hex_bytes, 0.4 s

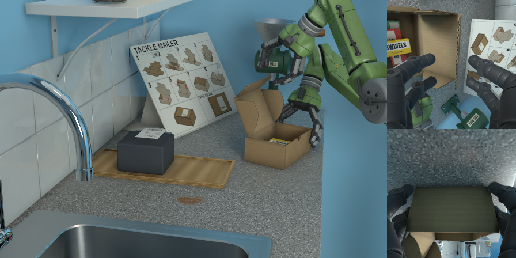R 293 501 1523, -33 84 -44, 82 3 -57, 100, tips 19 -58 147, 18 58 147, -18 62 146, -18 -62 146. L 213 300 1460, -50 80 32, -67 -60 44, 44, tips 18 30 146, 18 -30 147, -18 -30 147, -18 30 146. Base. Camera 532, 0 30 95, 100 -1 0

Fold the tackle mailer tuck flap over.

8037FB80180080080034C8008008008008008008007E780080081A8017EAA9B929A378077F4A7A800800800800800800800800800800800800800800800
